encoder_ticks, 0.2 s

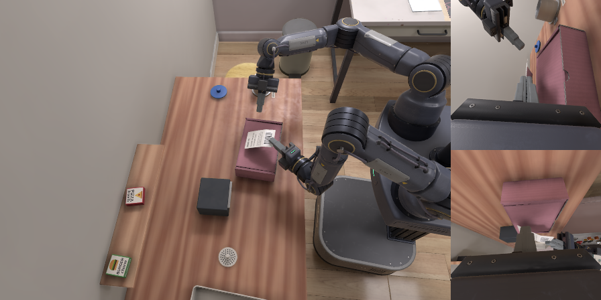R joints 40 84 84 69 116 -75 115, 602 -123 944, 3 67 -74, -100 1 -4, 0. L joints -18 67 -21 116 -32 -82 95, 531 8 933, 75 -65 -13, -16 2 -99, 0. Torso joints 570. Base. Camera 505 578 1904, 17 -46 -87, -97 -21 -8
2505,3004,3002,2834,3373,1199,3351,0,1842,2816,1805,3373,1687,1117,3134,0,570,0,0,2048

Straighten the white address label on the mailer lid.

2502,3005,3001,2833,3372,1202,3352,0,1844,2819,1805,3370,1685,1116,3134,0,570,0,0,2048
